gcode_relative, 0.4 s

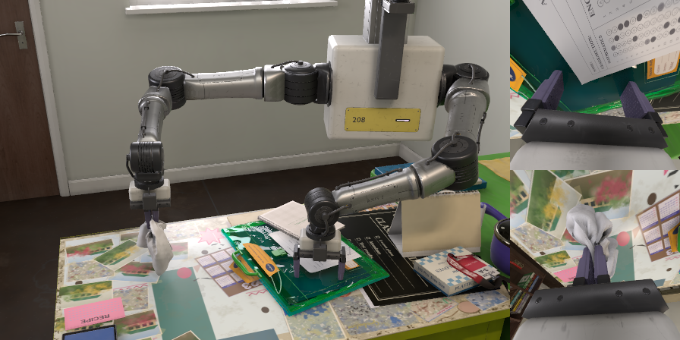R 398 -600 884, 0 0 -100, -18 98 0, 4. L 452 -188 789, 0 1 -100, 7 100 1, 94. Base. Camera 1556 -291 1549, -91 -4 -41, -5 100 0

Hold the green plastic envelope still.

T1 G91 G1 X-26.3 Y-21.4 Z-3.2 A0.0 B-0.1 C-0.4 S3.8
